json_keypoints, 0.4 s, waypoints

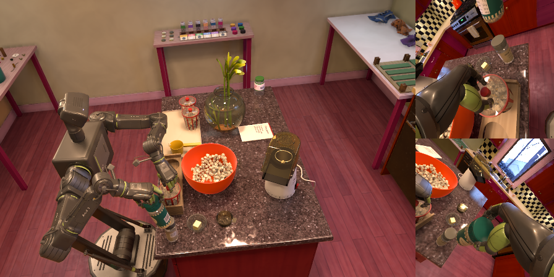R 408 -363 1250, 21 0 -98, 95 25 20, 56, tips 15 10 124, 24 82 126, 5 81 125, -10 43 56, -22 41 51. L 423 -135 1060, -1 -1 -100, -65 76 0, 23, tips 15 -21 124, 15 -73 125, 6 -44 74, -10 -40 65, -22 -39 58. Base. Camera 699 -1150 2267, -5 75 -66, 100 0 -7
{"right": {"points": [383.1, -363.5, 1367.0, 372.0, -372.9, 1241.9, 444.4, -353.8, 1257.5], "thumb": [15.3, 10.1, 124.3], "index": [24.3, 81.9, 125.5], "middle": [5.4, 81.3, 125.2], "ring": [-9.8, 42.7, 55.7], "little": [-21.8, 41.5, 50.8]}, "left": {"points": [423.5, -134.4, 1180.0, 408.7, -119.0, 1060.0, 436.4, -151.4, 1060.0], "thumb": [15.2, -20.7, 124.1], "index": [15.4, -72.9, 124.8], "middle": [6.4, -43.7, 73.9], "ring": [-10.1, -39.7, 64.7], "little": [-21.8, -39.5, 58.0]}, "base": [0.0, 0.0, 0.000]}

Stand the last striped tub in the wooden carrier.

{"right": {"points": [383.1, -363.7, 1367.2, 379.7, -371.3, 1243.7, 437.0, -356.1, 1256.0], "thumb": [17.1, 43.3, 117.2], "index": [23.3, 66.0, 123.5], "middle": [6.2, 64.8, 121.6], "ring": [-10.7, 42.5, 55.8], "little": [-21.4, 41.3, 51.1]}, "left": {"points": [424.4, -123.5, 1211.1, 409.8, -108.3, 1091.0, 437.6, -140.8, 1091.2], "thumb": [15.3, -20.8, 124.1], "index": [15.5, -72.7, 124.7], "middle": [6.4, -44.5, 72.7], "ring": [-10.0, -40.5, 66.4], "little": [-21.0, -39.5, 58.9]}, "base": [0.0, 0.1, 0.000]}
